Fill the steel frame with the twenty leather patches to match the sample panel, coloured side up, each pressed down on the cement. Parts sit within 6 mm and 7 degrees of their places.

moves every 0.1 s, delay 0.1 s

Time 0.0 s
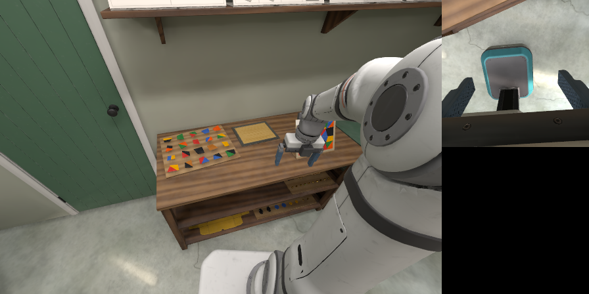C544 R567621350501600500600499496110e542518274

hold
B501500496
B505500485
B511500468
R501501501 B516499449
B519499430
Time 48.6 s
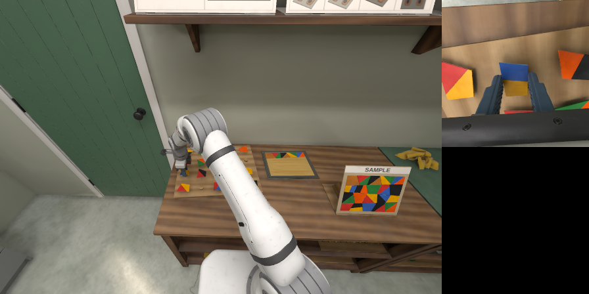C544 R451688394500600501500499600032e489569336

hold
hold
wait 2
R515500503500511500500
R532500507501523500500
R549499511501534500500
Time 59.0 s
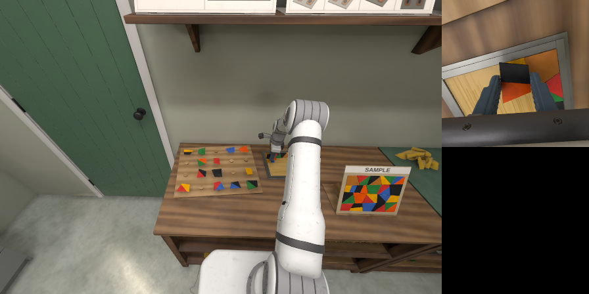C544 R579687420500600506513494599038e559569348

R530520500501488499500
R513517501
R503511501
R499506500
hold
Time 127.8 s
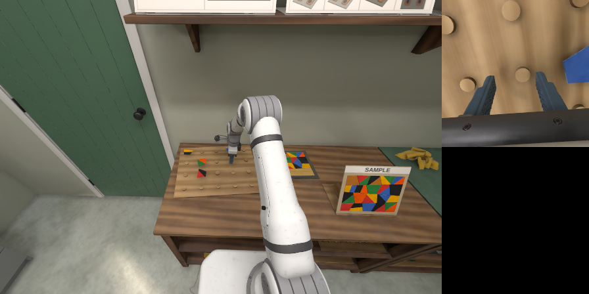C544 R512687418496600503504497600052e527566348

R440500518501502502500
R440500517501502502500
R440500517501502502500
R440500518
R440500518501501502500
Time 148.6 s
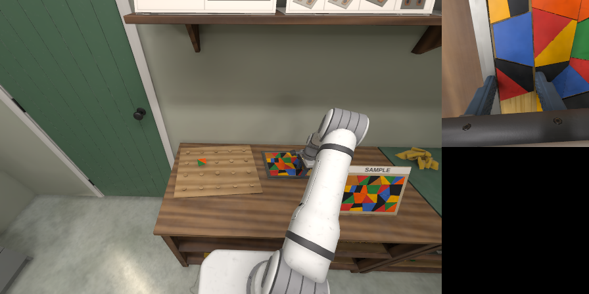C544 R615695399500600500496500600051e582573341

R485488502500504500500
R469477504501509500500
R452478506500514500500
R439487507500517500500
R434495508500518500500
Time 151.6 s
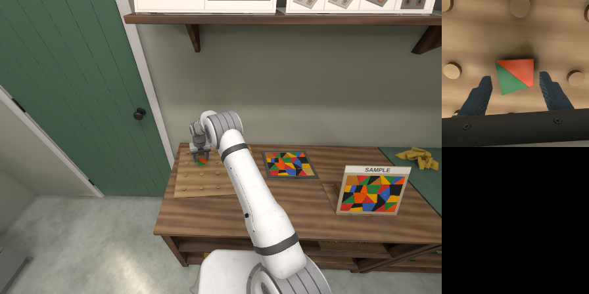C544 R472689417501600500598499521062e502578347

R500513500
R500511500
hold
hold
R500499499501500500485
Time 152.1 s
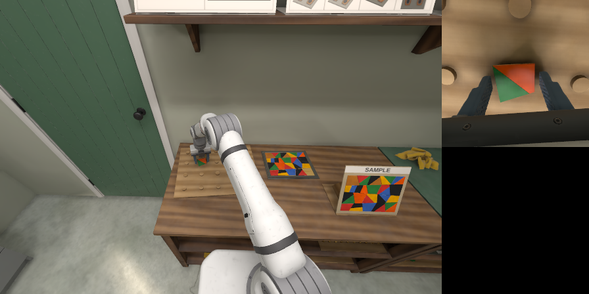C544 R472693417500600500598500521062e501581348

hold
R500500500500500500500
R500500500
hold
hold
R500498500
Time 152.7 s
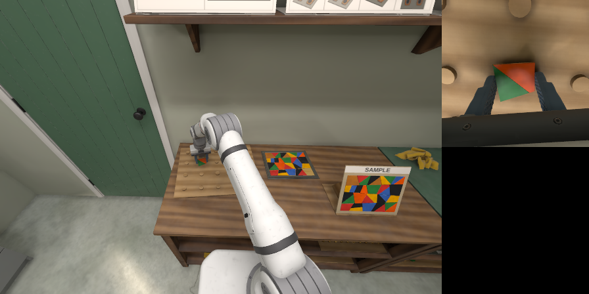C544 R472693417500600500598499521050e501580348

R500488500
R500479500
R500482499
hold
R500500500
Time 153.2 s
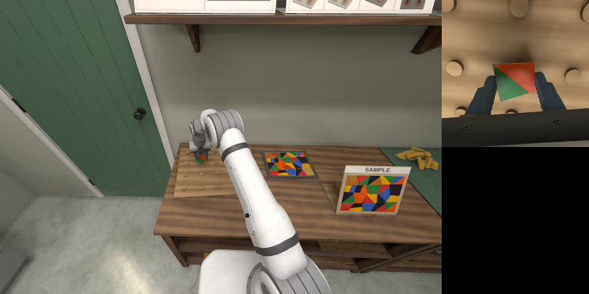C544 R472687417500600501598499521050e502576347

hold
R503500500500501500500
R515500498500505500500
R530500497500510500500
R548499495500515500500
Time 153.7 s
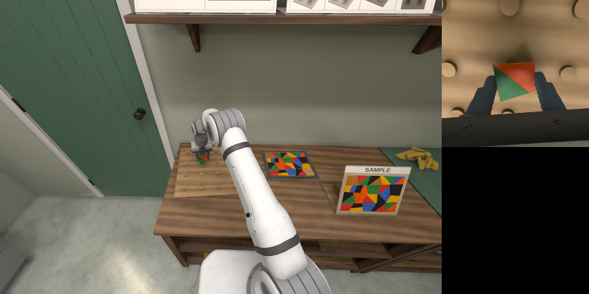C544 R476687417501600500599499517050e503576347

R560499494500519500500
R566499493500521500500
R567499492500522500500
R566499492500522500500
R566500493500521499500
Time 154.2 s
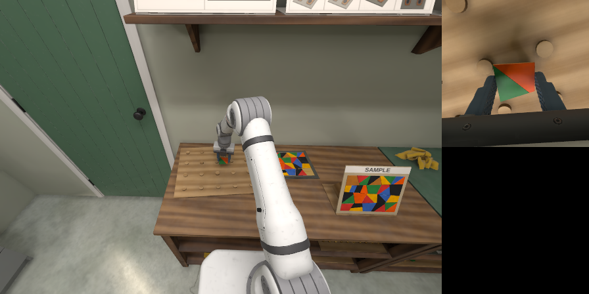C544 R508687413500600501598500480050e519566347

R566500493499521499500
R566499493500521499500
R566499493500521500500
R566500492500521500500
R566500492500522500500
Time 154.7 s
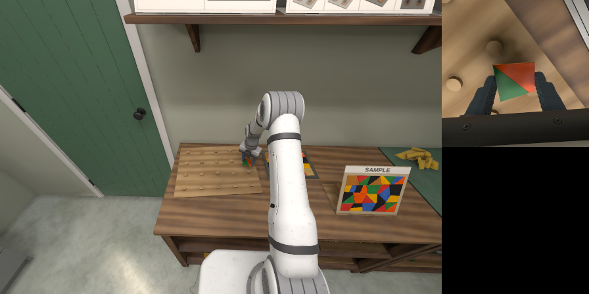C544 R543687409500600500583500445050e539561346

R566500493500522499500
R566499493500521499500
R565500493500521499500
R565500493500521500500
R566500493500521500500
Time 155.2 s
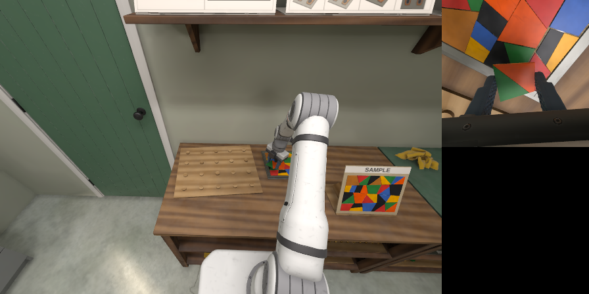C544 R578687405500600500555500417050e559562343

R566500493500521500500
R566500492500521499500
R566500492500522499500
R564502493500521500500
R553509494500517500500
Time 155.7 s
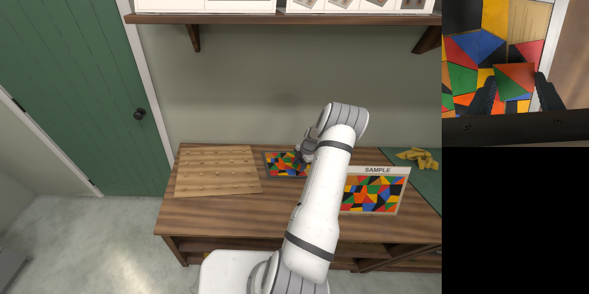C544 R613687401500600500519500402050e578567340

R539518495500513499500
R521518498500507499500
R508514500
R500507500
R499504500
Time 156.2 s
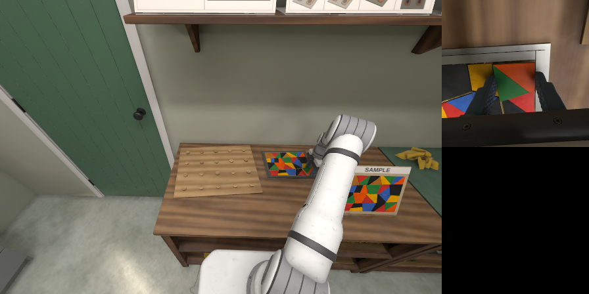C544 R627695399501600500503500400050e588577339

hold
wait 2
R500500500500500500510
R500500500500500500504
hold
hold
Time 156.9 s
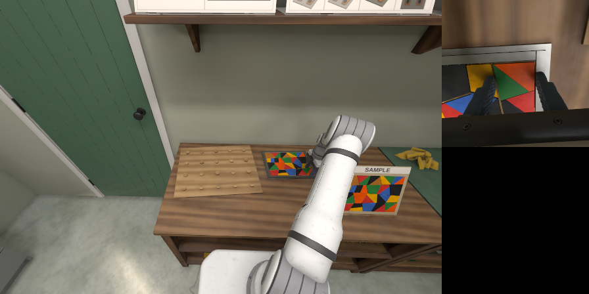C544 R627695399501600500503500400057e588578340

R500498500
R500494500
R500491506501500500460
R499492517501500500460
R499495531501500500462
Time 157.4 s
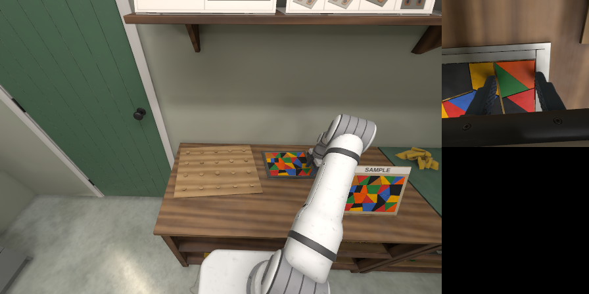C544 R627693400501600500503500400045e588577340

R500498542
R500500548501500499500
R500501551
R500502546501500499500
R500504537
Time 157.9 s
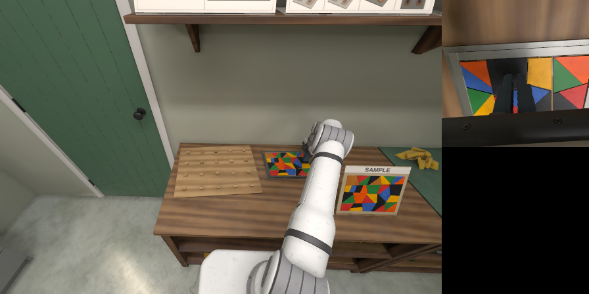C544 R628692422502600501503501400004e586594348

R500508524502500500500
R500514511
R500510503
R501499501
R487496501499500500500
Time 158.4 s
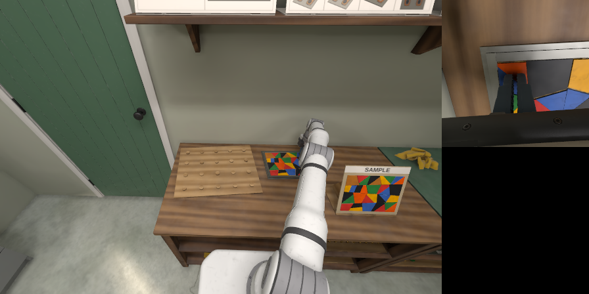C544 R628695433502600503503503400004e585614352

R464494502498500501500
R458498501498500501500
R477508500
R495510499
R501499500
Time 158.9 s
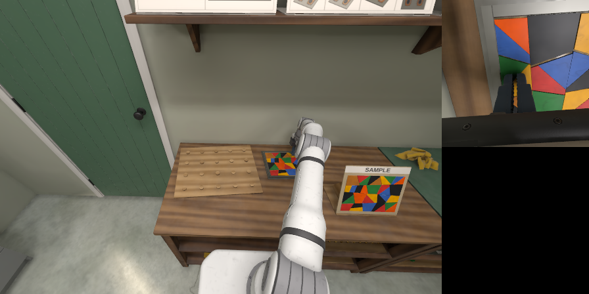C544 R615695433501600500503500400004e579605354

R487495499
R463494496
R457498495
R476509497
R496510499
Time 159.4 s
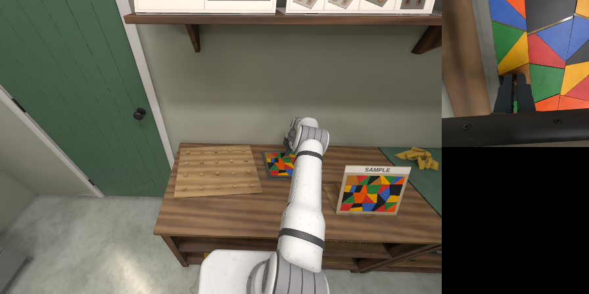C544 R603694432501600501503501400004e573595354

R501499500
R488495500
R466494502
R460498502
R477509501
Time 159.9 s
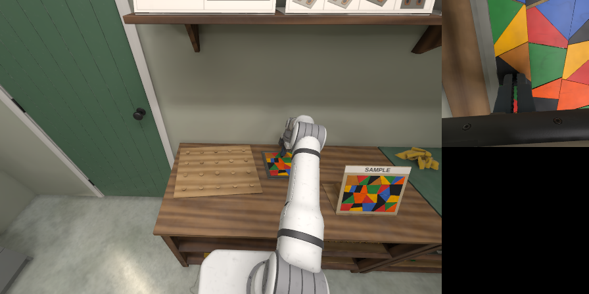C544 R595694432500600500503500400004e569592355

hold
R501499500
R489495498
R467493495
R461498495
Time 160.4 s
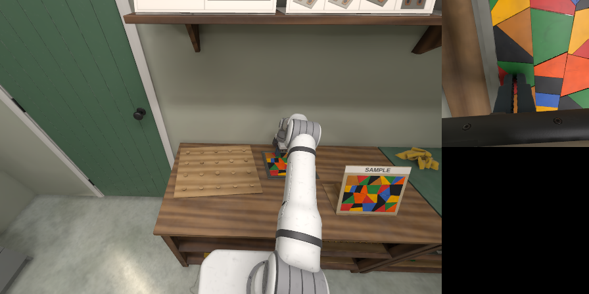C544 R588695432500600500503500400004e565590355

R477510497
hold
R501499499
R501495489
R500494472
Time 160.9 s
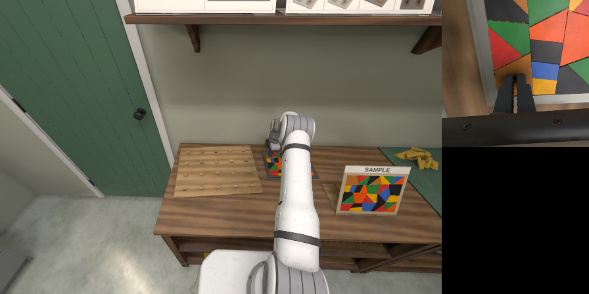C544 R577695431500600501503501400004e560586355

R499498469
R499509482
hold
R501499500
R514495500
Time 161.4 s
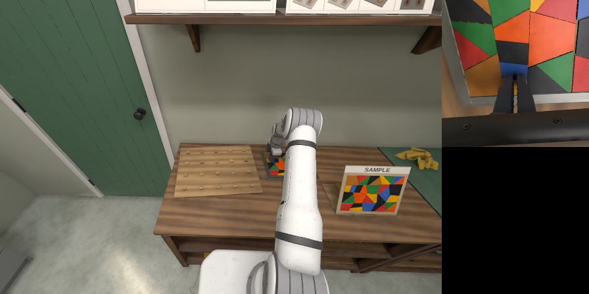C544 R577695422500600501503501400004e560578352

R537493500
R541499499500501500500
R523510499
R504510500
R499499500
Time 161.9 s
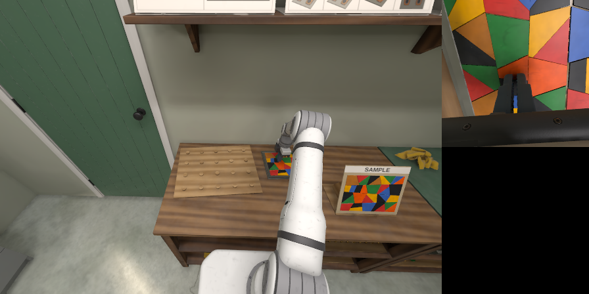C544 R589695421500600500502500400004e566580351

R513495501
R536493503
R541498503
R524508502
R505511501
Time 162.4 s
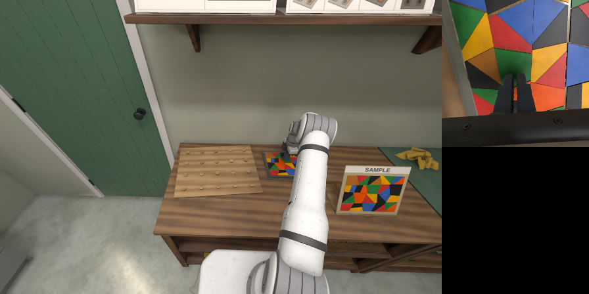C544 R601694422500600500502500400004e572583351

R499506500
hold
hold
R499501500
R503496500
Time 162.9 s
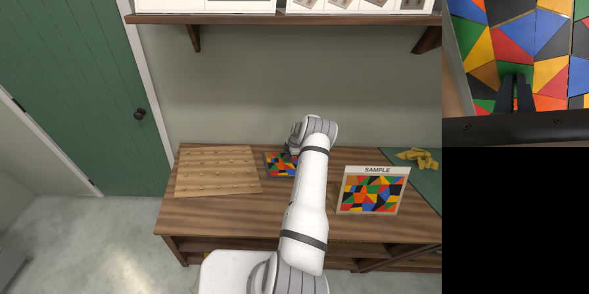C544 R603695422501600500502500400004e574585351

R523494498
R542495496
R534506497
R513512499
R500504500
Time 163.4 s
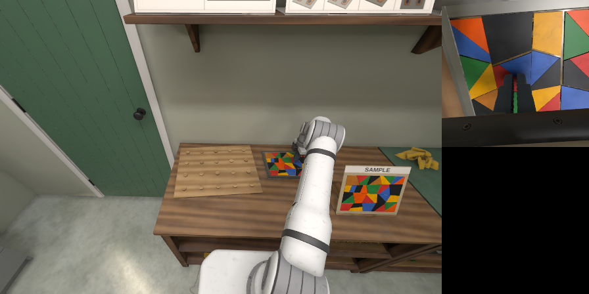C544 R614695421500600500502500400004e579589349

R503497501
R524494503
R543495504
R535504502
R513511501
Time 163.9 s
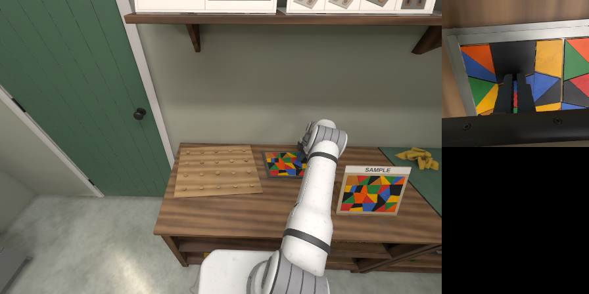C544 R625693422500600500502500400004e585594349

R499508500
R498506500
hold
hold
R498501500
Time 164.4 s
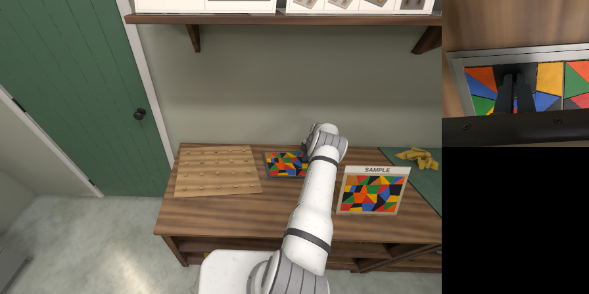C544 R628695422501600500502500400004e587598349

R498497496
R499495478500501500500
R500495460
R500503467
R500511487
